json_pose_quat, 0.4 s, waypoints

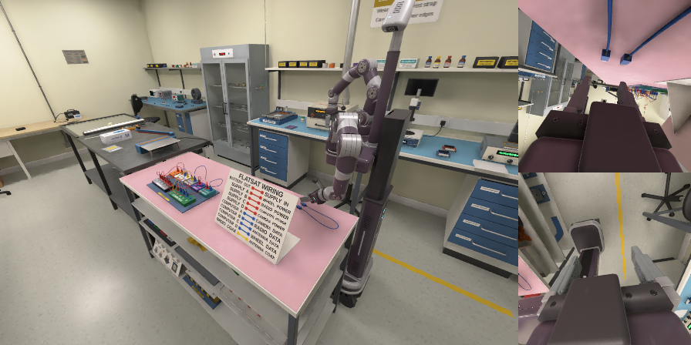R 308 -273 312, 0 0 -100, 0 -100 0, 94. L 143 349 69, 81 -15 -56, 18 98 -1, 51. Base. Camera -320 1270 773, 58 -66 -47, -76 -64 -3
{"right": {"position": [0.308, -0.273, 0.312], "rotation": [0.000, 1.000, 0.000, 0.000], "gripper": 0.094}, "left": {"position": [0.143, 0.349, 0.069], "rotation": [0.465, 0.080, 0.880, -0.045], "gripper": 0.051}, "base": [0.000, 0.000, 0.000]}

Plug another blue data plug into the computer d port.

{"left": {"position": [0.146, 0.345, 0.044], "gripper": 0.026}, "base": [-0.001, 0.000, 0.000]}
